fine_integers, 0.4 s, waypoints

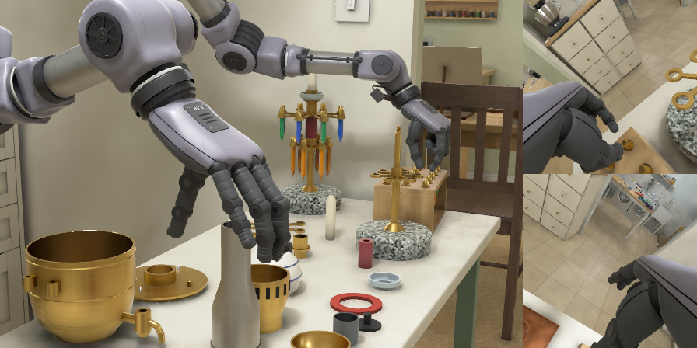R 600 -440 270, 0 0 -100, 100 0 0, 96, tips 15 -12 123, 26 105 124, 5 106 125, -16 106 122, -40 102 103. L 518 548 151, 0 0 -100, -100 6 0, 6, tips 16 -31 123, 22 -60 124, 5 -44 74, -11 -40 66, -27 -38 59. Base. Camera 989 -1107 506, -45 86 -22, 88 47 1
60008,-43994,27029,22209,22208,-4,9600,1501,-1203,12307,2592,10540,12444,500,10632,12533,-1610,10617,12175,-3972,10201,10319,51774,54825,15134,21525,-22828,-37,554,1552,-3144,12332,2166,-6041,12432,500,-4355,7393,-1130,-3992,6552,-2704,-3756,5888,0,0,0

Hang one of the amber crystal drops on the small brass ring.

59999,-44013,27031,22212,22212,-5,9600,1499,-1201,12307,2591,10539,12445,500,10631,12533,-1610,10615,12175,-3972,10200,10320,51784,54801,15002,21562,-22829,-92,1192,1473,-2786,12438,2182,-6526,12576,500,-4350,7507,-1134,-4032,6619,-2713,-3795,5956,4,-2,0
